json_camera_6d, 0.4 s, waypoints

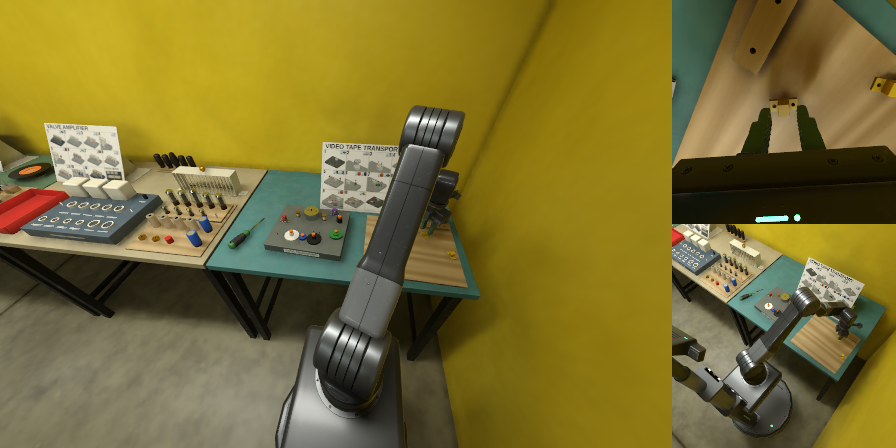R 367 21 904, 0 73 69, 47 60 -64, 28. Base. Head 8 43. Camera 1527, 0 -72 -69
{"arm": {"position": [0.367, 0.021, 0.904], "rotation": [0.882, -0.326, 0.342, 0.472, 0.604, -0.642], "gripper": 0.028}, "base": [0.000, 0.000, 0.000], "head": [0.141, 0.759]}

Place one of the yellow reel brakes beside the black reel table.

{"arm": {"position": [0.367, 0.032, 0.914], "rotation": [0.881, -0.326, 0.341, 0.472, 0.604, -0.642], "gripper": 0.028}, "base": [0.000, 0.000, 0.000], "head": [0.140, 0.759]}
